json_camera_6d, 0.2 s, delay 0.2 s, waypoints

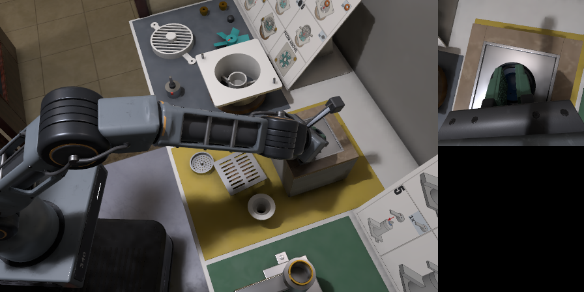R 210 -18 819, 56 -1 83, 63 66 -42, 17. Camera 816, -5 -50 -87
{"arm": {"position": [0.210, -0.018, 0.819], "rotation": [0.536, -0.755, -0.377, 0.627, 0.656, -0.420], "gripper": 0.017}}

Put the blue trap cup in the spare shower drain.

{"arm": {"position": [0.209, -0.017, 0.820], "rotation": [0.537, -0.755, -0.376, 0.628, 0.655, -0.420], "gripper": 0.009}}
